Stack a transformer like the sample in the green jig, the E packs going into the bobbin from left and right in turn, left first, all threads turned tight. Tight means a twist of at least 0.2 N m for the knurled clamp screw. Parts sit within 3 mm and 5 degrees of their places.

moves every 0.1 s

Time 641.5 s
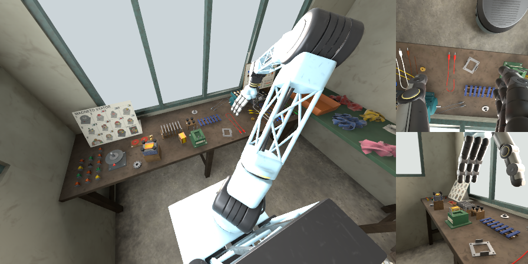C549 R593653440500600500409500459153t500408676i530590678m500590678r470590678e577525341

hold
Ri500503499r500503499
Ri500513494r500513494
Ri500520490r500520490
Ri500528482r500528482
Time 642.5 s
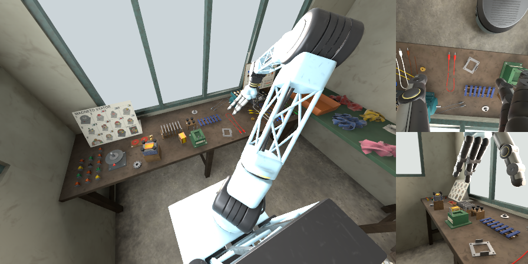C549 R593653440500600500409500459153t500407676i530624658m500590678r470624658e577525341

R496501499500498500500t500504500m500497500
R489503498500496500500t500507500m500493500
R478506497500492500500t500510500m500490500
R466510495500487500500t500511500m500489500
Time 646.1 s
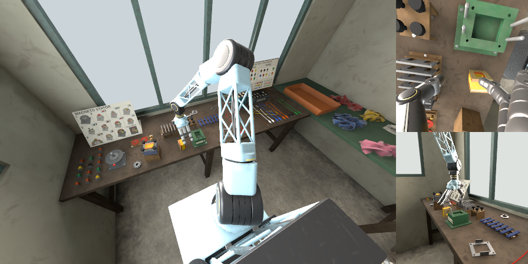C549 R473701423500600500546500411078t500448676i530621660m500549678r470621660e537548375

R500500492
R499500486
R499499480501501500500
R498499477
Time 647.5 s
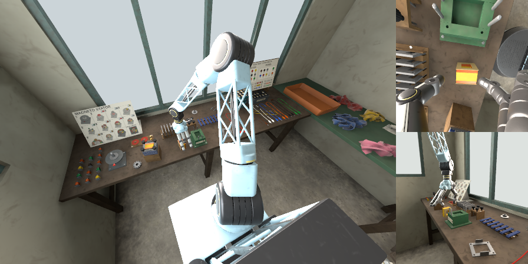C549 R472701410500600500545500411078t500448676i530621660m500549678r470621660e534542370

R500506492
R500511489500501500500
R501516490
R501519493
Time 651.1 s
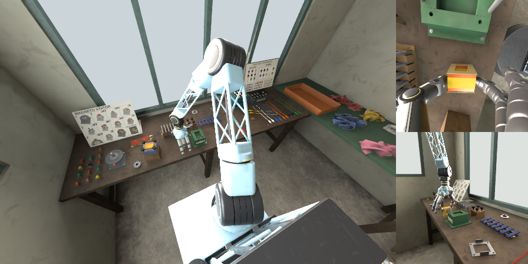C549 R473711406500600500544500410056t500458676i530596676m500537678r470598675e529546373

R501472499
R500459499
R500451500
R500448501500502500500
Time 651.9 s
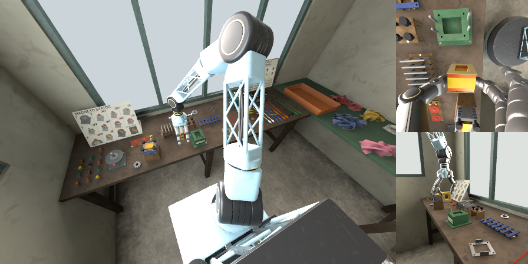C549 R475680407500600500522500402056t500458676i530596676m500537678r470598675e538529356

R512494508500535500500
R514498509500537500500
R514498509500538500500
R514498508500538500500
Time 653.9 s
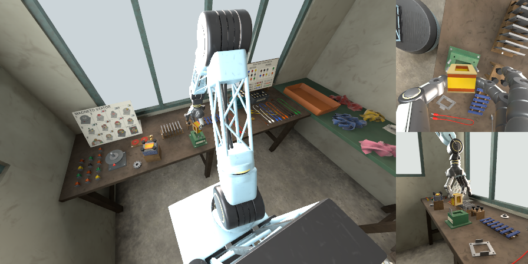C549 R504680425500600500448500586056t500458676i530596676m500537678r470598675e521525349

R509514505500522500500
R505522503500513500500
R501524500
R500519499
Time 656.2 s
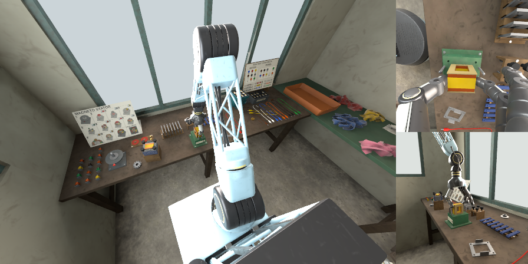C549 R505697426499600501463499593056t500459676i530596676m500537678r470598675e517533359

R500503499
R500502499
R500502499
hold
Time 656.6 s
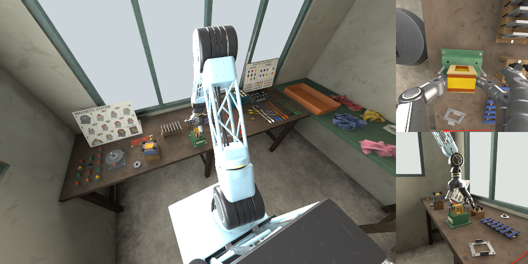C549 R505699426499600501463499593056t500459676i530596676m500538678r470598675e517534360

R500498500
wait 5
R500500500t500517496m500473492r500499500
Rt500505499m500492498r500499500
Rt500499500m500500501r500501500
Rm500501500r500501500
hold
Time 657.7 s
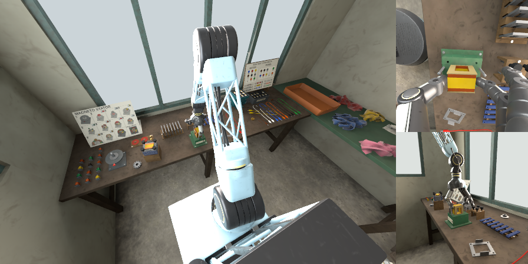C549 R505699426499600501463499593060t500456676i530596676m500540678r470598675e517534360

Rt500499500m500501500
Rt500497500m500503500
Rt500496500m500504500
Rt500496500
Rt500498500i500511494m500503500r500510494
R500499499t500499500i500517491r500518489
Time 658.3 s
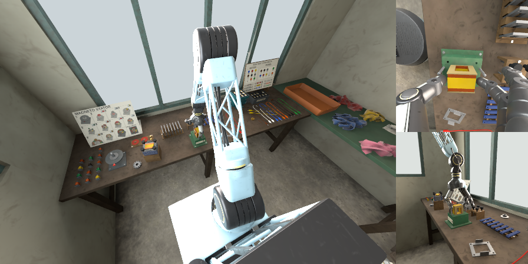C549 R505699426499600501463499593068t500453676i530597675m500544678r470599675e517534360

R500497499t500501500i500516491m500501500r500514491
R500493500t500498500i500513491m500502500r500512491
R498486500t500495500i500511491m500506500r500509493
R494480501t500491500i500511492m500509500r500510492
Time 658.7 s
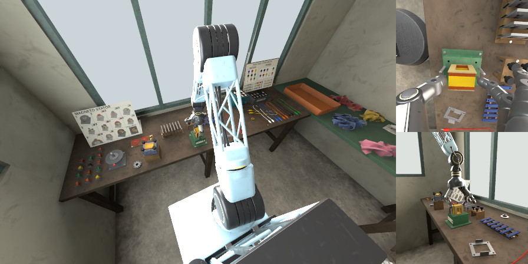C549 R505697426499600501463499593069t500453676i530614665m500545678r470615665e517532358

R484480503t500489500i500507495m500511500r500507494
R473485505t500488500i500505497m500512500r500503497
R461493508t500489500m500511500r500504496
R452500509500500499500m500507500r500503497
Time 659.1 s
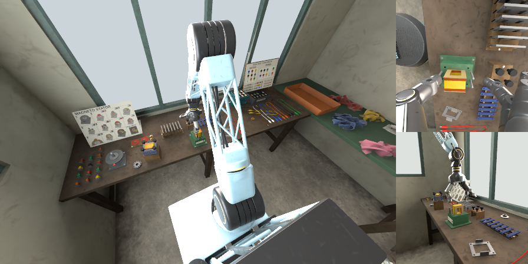C549 R494689428499600501464499593096t500440676i530624657m500559678r470620661e512531355

R447504510
R445504511i500501499
R446504511r500503497
R447504510r500503497
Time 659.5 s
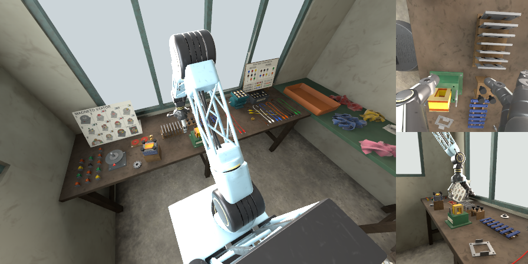C549 R472691432500600501464499593103t500436676i530623658m500562678r470619662e499537357

R446504510i500502498
R446504510500500500500r500503497
R446505510r500503497
R448505510
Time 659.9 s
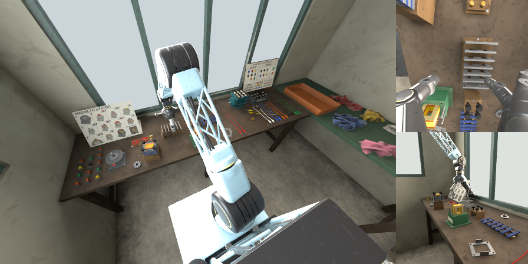C549 R449693436501600500464500593103t500436676i530623659m500562678r470617664e487546359

R451506510
R455508509r500506495
R465515507r500506495
R477520504
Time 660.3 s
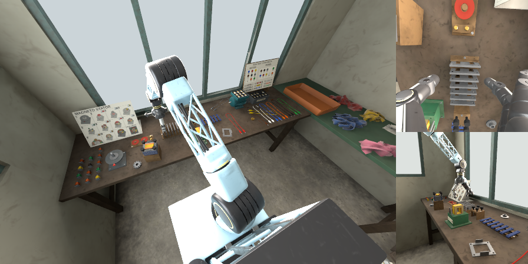C549 R430696440501600500464500593104t500436676i530623659m500562678r470617663e477557361

R490518502r500505496
R497513501r500505496
Rr500505496
Rr500504496
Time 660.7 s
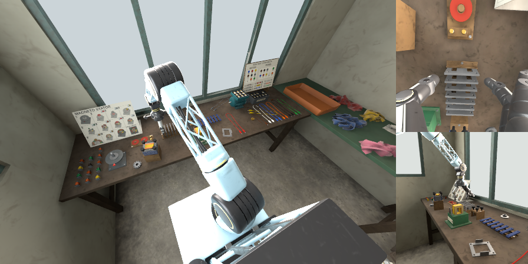C549 R427703441501600500464500593104t500436676i530623659m500562678r470622659e475561363

hold
Rr500503497
Rr500505496
R500500500
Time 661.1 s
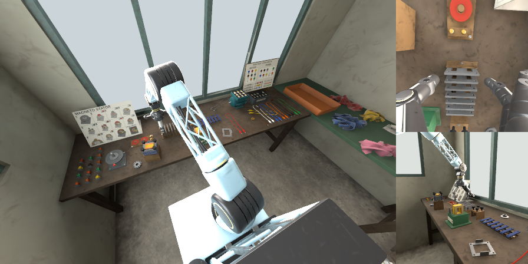C549 R427702441500600501464500593104t500436676i530623659m500562678r470622660e475561363

Rr500503497
hold
hold
R500502500
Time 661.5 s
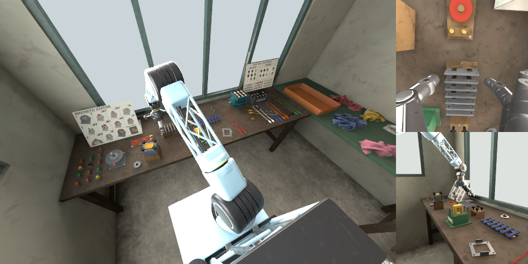C549 R427702441500600501464499593104t500436676i530623659m500562678r470625657e475561363

R500506500
R500511500
R500514500499500500500
R500516500
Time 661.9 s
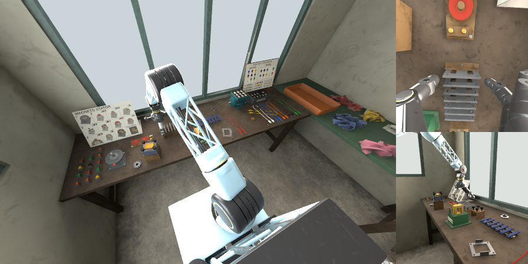C549 R427707441500600500464500593104t500436676i530623659m500562678r470625657e474563365

R500516500
R499511499
R500507499t500502500i500502498m500498500
Rt500506500m500495500
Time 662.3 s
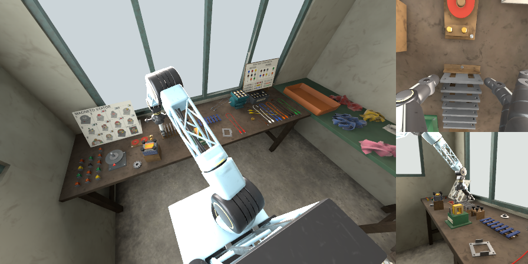C549 R427711441500600500464500593103t500436676i530623659m500562678r470625657e473567366

Rt500509500m500491500
Rt500501500m500498500
Rt500503500i500501499m500494500r500497503
Rt500508500i500498502m500486499r500493506
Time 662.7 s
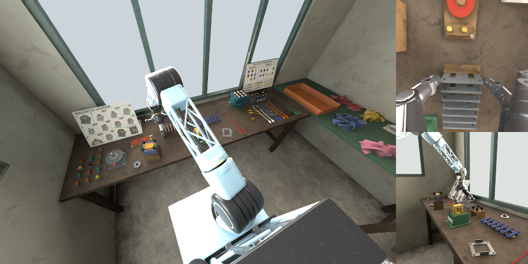C549 R427712441500600500464500593094t500440676i530621660m500557678r470624658e473567366

Rt500514500i500494505m500479499
R500500500i500492506r500492506
Rt500516499i500491506m500478498r500492506
Rt500517499i500494504r500492506
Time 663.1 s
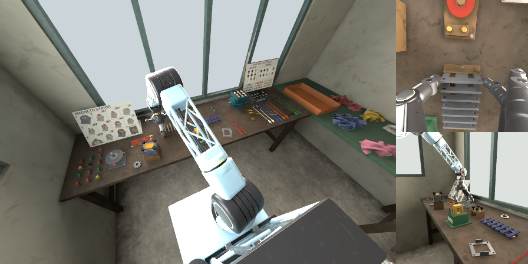C549 R427712441500600500464500593091t500441676i530609670m500555678r470614665e473567366

Ri500498501r500492505
R500498500t500516499m500478498r500492505
R500496500i500503498r500492505
R500491500r500492505
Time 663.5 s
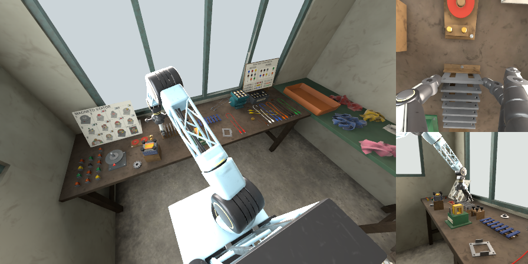C549 R427711441500600500464500593090t500442676i530604673m500555678r470605671e473566366

R500484500r500492505
R501473500
R502463500
R507460499
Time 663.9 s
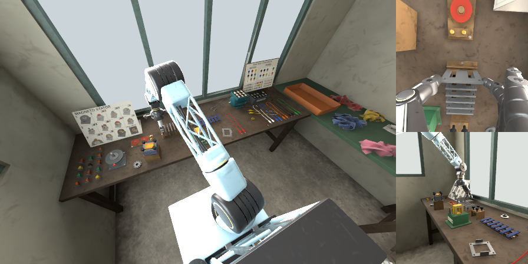C549 R428699441500600500464500593090t500442676i530604673m500555678r470598675e475560363

R515464497
R527474495
R540483493
R549490492
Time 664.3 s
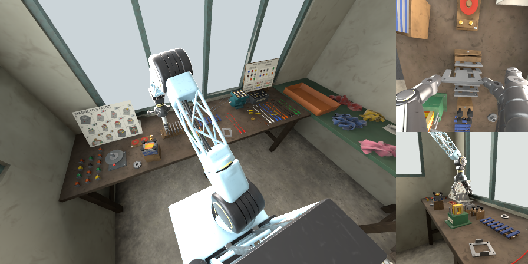C549 R441689438500600500464500593090t500442676i530604673m500555678r470598676e483549359

R552493491
R552494490
R551494490
R551494490
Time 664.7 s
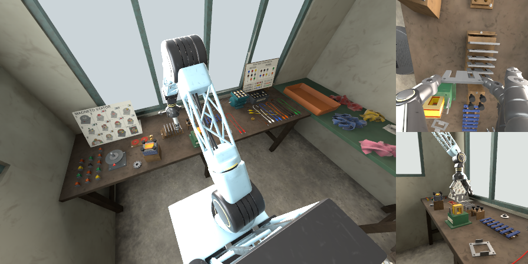C549 R462687434500600500464500593090t500442676i530604673m500555678r470598676e495539356

R552495491
R552495490
R549495490
R544499488
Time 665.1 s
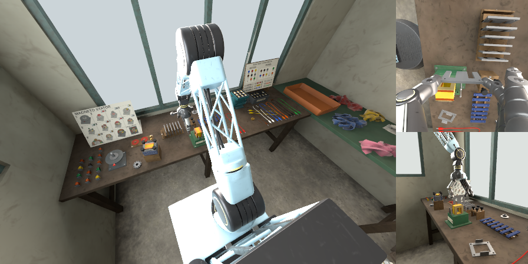C549 R483685430500600500464500593090t500442676i530605673m500555678r470598676e506533354

R537505486
R528511484499500500500
R519514484
R511513487
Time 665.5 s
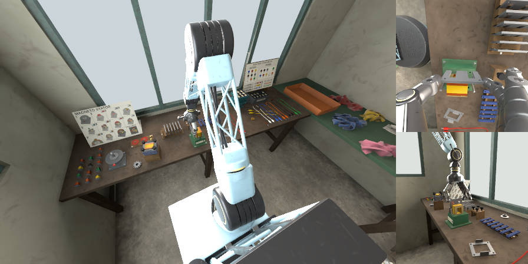C549 R494690423500600500464500593090t500442676i530605672m500555678r470598676e512530354

R507509490
R504504494
hold
R500500500
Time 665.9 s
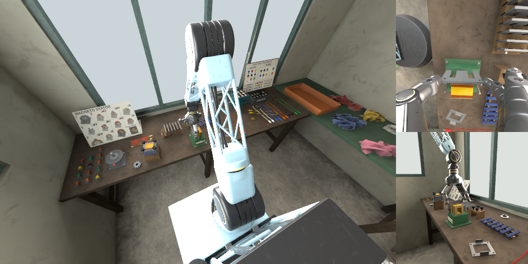C549 R496692421500600500464500593090t500442676i530605672m500555678r470598676e512530354

hold
hold
hold
R502502502
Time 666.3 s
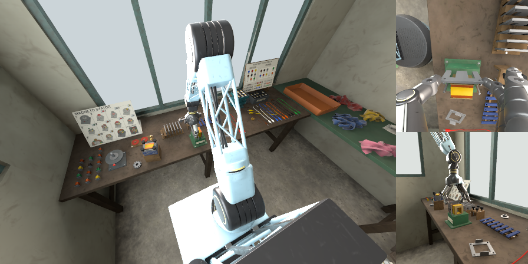C549 R496693422500600500464500593090t500442676i530605672m500555678r470598676e512531354

R504505503
R504507503
R503507502
R499505500
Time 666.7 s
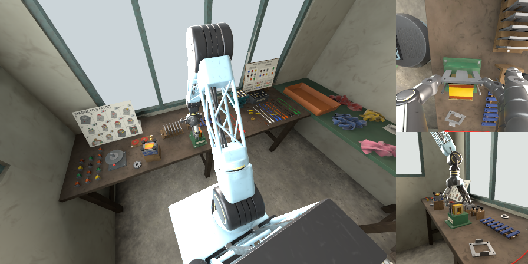C549 R497695423500600499464500593090t500442676i530605672m500555678r470598676e513532356

R496503499
R493502497
R492503496
R490504496
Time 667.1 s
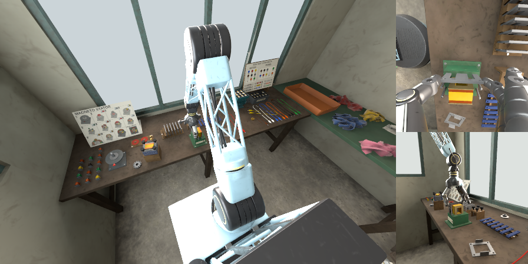C549 R494696422500600500464500593090t500442676i530605672m500555678r470598676e511533356

R488506495
R487509495
R488511495
R489512495
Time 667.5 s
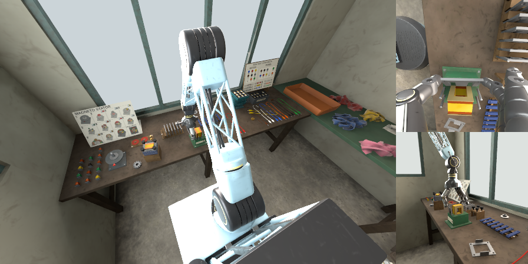C549 R489700419500600500464500593090t500442676i530605672m500555678r470598676e508534357

R490512496
R491514496
R493515497
R495512498
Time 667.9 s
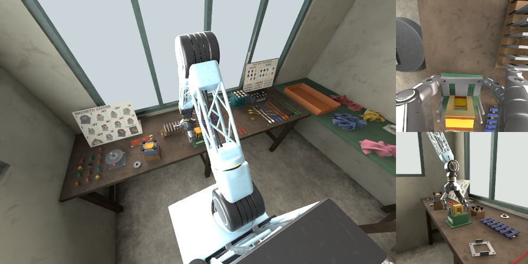C549 R485706418500600500464500593090t500442676i530605672m500555678r470598676e504538359

R497509499
R499505499
hold
hold
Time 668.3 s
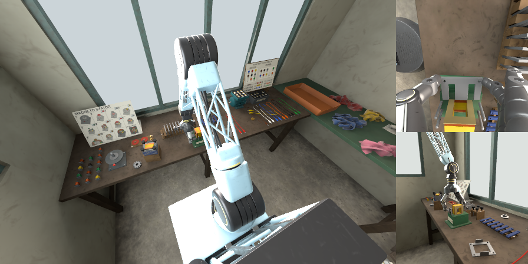C549 R485708418500600500464500593090t500442676i530605672m500555678r470598676e503540361

hold
hold
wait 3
R500500500501501500500
R501501500
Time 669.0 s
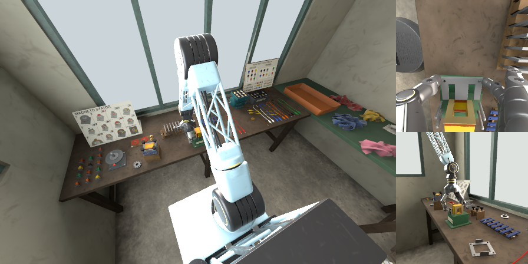C549 R485708418500600500464500593090t500442676i530605672m500555678r470598676e503539361

R502501500501502501500
R504501500
R506500501501501500500
R507499502
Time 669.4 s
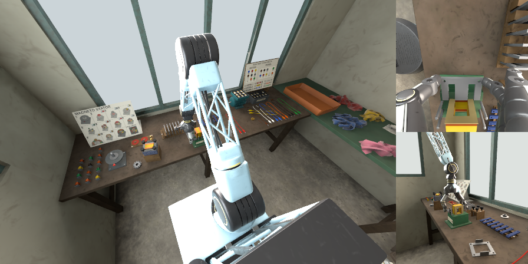C549 R486708418499600502466498594090t500442676i530605672m500555678r470598676e504539361

R508497504
R512496505
R513495505
R514496505
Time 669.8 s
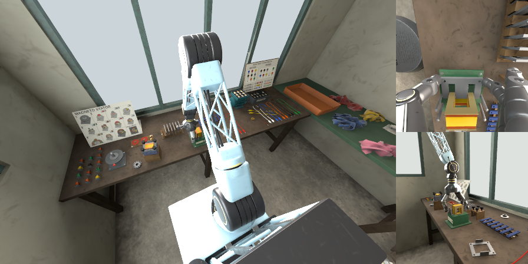C549 R491707420499600502466498594090t500442676i530605672m500555678r470598676e507538361

R514498505
R513500505
R512500504
R509500503
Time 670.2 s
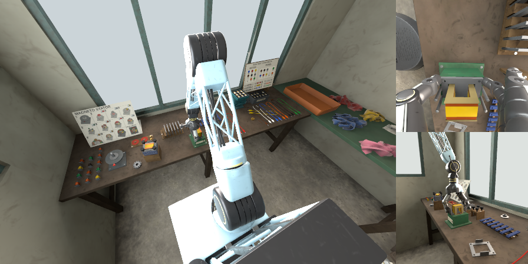C549 R496707422499600502466498594090t500442676i530605672m500555678r470598676e511538362

R505499502
hold
hold
hold
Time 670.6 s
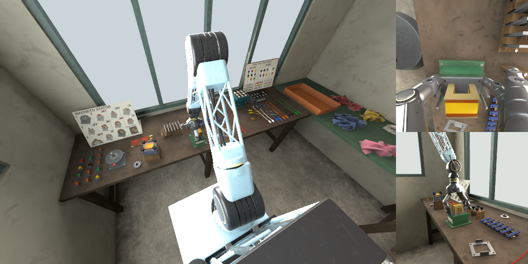C549 R497707423499600502466498594090t500442676i530605672m500555678r470598676e511538362

R501500500
Rt500512500i500502499m500483499r500501499
R501500500t500504500i500501500m500494500r500500499
Rt500499500m500501500r500500501
Rr500500501
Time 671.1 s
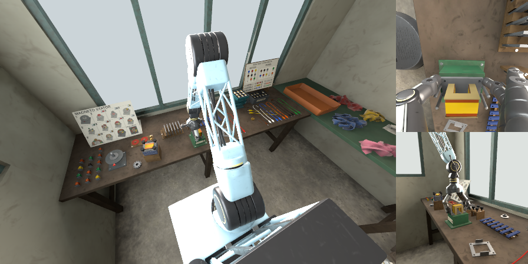C549 R498707423499600502466498594092t500441676i530606672m500557678r470599675e511538363

Rt500499500r500499501
Rt500499500m500501500
Rt500496500i500509494m500504500r500512492
Rt500493500i500512492m500507500r500519489
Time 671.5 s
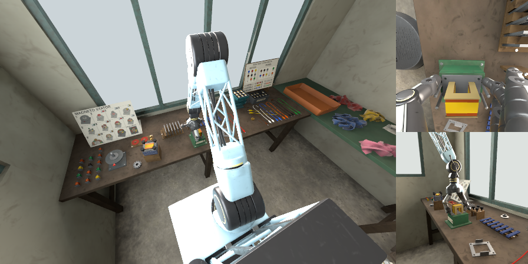C549 R498707423499600502466498594095t500440676i530606672m500558678r470594678e511538363

Rt500490500i500516488m500510500r500527482
Rt500490500m500509500r500518487
Ri500509493r500511491
Ri500505495m500503500r500506495
